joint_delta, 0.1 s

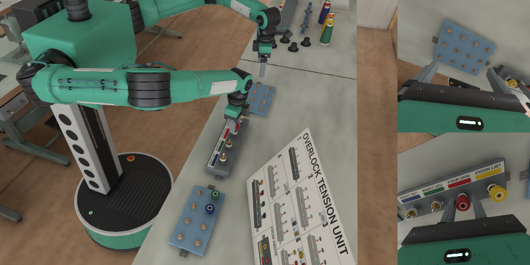R joints 105 4 -119 81 -70 66 75, 609 49 77, 1 0 -100, 11 99 0, 35. L joints 98 54 -96 92 -85 91 -125, 627 347 168, 0 0 -100, 27 -96 0, 110. Torso joints 630. Base. Camera 799 -753 848, -28 66 -70, 93 37 -2

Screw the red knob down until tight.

R481511528502472521232500 B500500500
